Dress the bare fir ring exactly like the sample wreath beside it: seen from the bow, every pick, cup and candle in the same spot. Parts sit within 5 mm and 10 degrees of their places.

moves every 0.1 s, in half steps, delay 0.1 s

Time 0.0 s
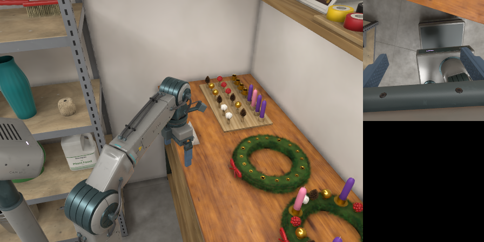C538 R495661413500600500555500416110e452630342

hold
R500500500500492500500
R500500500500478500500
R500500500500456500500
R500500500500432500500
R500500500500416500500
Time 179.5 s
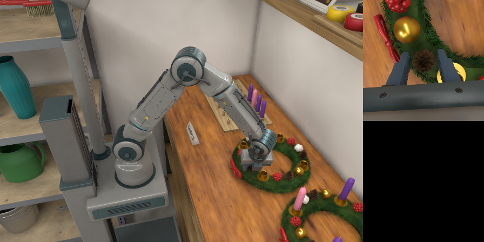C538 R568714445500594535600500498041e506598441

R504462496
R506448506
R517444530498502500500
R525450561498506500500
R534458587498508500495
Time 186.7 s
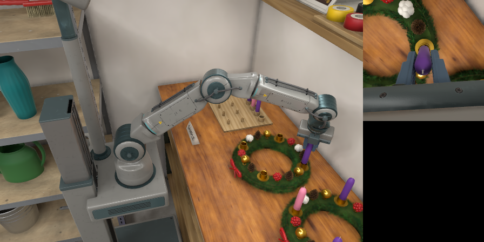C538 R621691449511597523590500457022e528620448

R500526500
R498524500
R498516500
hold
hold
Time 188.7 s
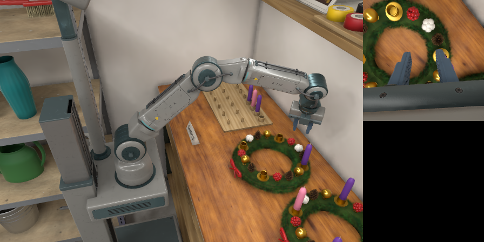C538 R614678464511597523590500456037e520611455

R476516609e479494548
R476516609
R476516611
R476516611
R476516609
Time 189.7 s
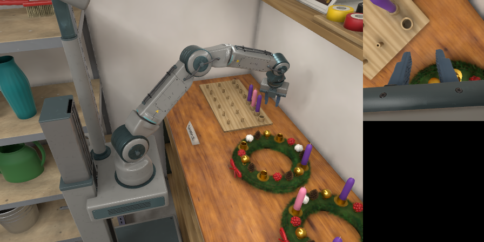C538 R601687522511597523590500456037e513613481

R478514603
R482512584
R487508558
R493504532
hold
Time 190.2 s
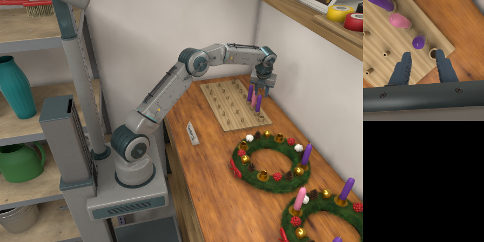C538 R595690545511597523590500456037e512620492

hold
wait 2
R500500500
R500502500
R500516502
R500532506
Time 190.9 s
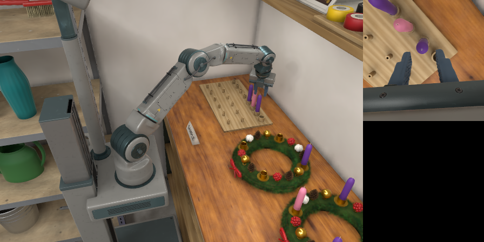C538 R595690547511597523590500456037e512620493

R502550510
R504560514
R506554512
R504538510
R502518504
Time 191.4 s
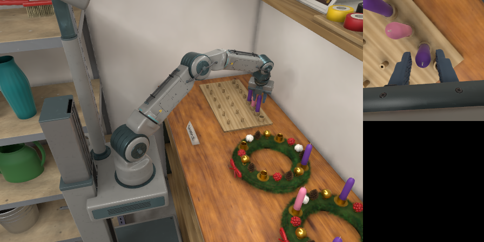C538 R596702549511597523590500456037e514626495

hold
hold
R500498500500500500483
hold
R500500500
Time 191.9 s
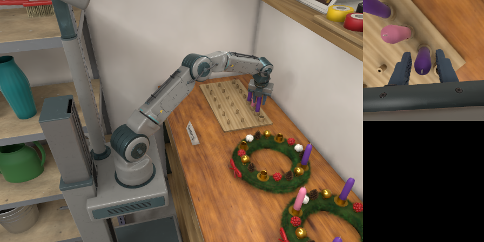C538 R596705550511597523590500456025e515627496

hold
R500498498
R500486500
R500468498
R500450492
R502440482500504498500
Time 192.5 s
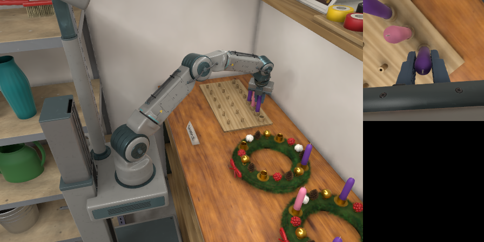C538 R596702550511597523590500457021e514626495

R507446454500516500500
R510456428500528500500e479458476
R514470410500536500500e477458475
R512480408500538500500e479460476
R512486408500540500500
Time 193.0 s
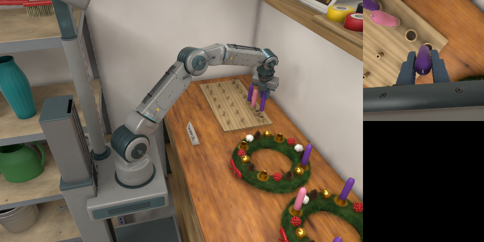C538 R598690536515597521581500442021e510617490

R514490408500540500500
R514492408500540500500
R512492408500540500500
R512492408498538500500
R512492412498532500500
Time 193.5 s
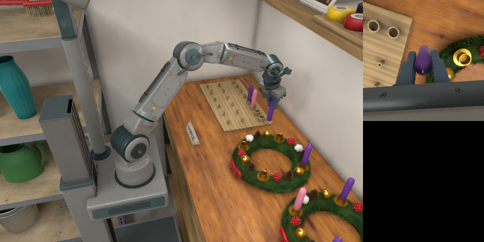C538 R602687512522596515555500417021e506609484

R510494432500520500500
R507494454500510500500
R501498476
R500500492
hold
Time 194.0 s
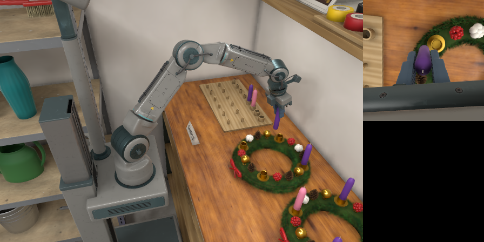C538 R604686497524597511540500409021e506606479

hold
R506502492
R514506482
R521512472
R523516471
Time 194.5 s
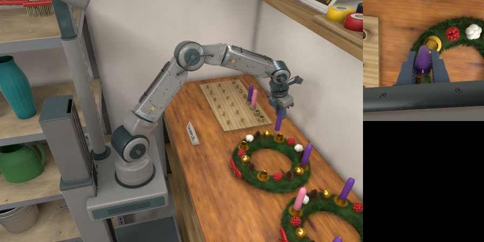C538 R606687494524597510541500409021e507607479

R516518480e516514500
R506520492
R500526500
R500526500
R500526498
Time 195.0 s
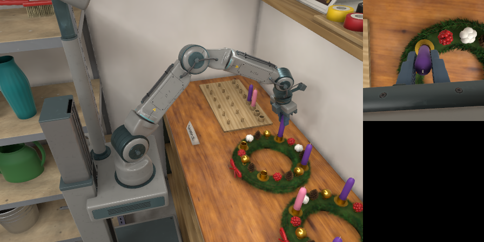C538 R609692491524597510541500409021e511610478

R498524500
R498516500
R500506500
hold
hold
R500502500500500500510
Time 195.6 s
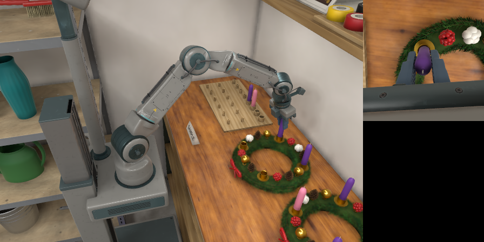C538 R609696491524597511541500409021e512611479

hold
R500500500
hold
R498492500
R496478498
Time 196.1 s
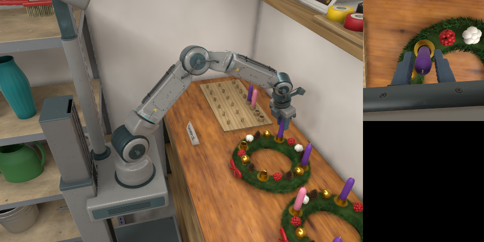C538 R609697491524597511541500409031e512611479

R490454496500498500500
R482426498500496500500
R478408506500492500500
R479406522502484498500
R487424544502478498505
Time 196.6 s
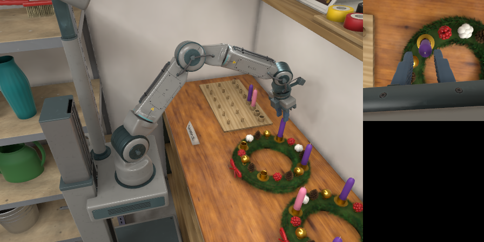C538 R605682491524596511543500410031e507605476

R496452568502476498500
R504484590500474498500
R510508604502472498500e523534537
R511518612502472498500
R507524614502472498500
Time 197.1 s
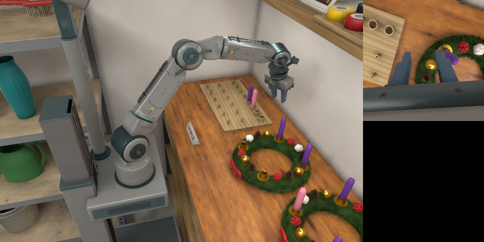C538 R604672509523596518562500422036e506606479

R499524614504470498500
R489524612504470498500
R478524611504470498500
R468524611504470496500
R462524607504470498500
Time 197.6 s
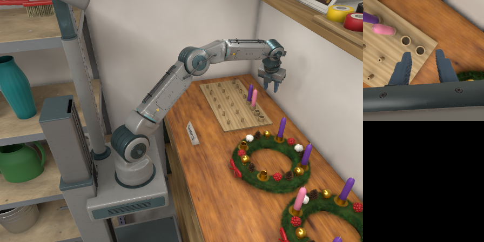C538 R603678539518595525581500441036e512617489

R456522605504470498500
R456526599502474498500
R456532591502480498500
R466536571502488500500
R481534540502494500500
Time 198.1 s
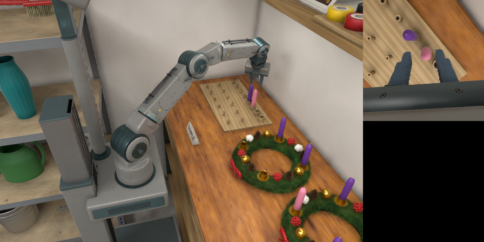C538 R592685565513594531592500462036e511625498

R492524514
R498510502
hold
hold
hold
hold
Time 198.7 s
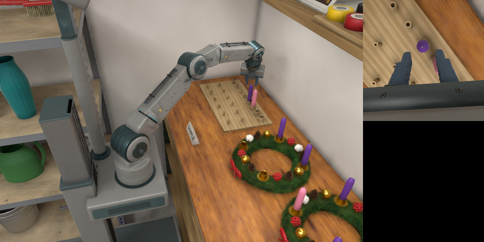C538 R589690571512594532593500464036e511628501

hold
R500500498
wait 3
R500514504
R502530510e502520514
R504550516
R506560520
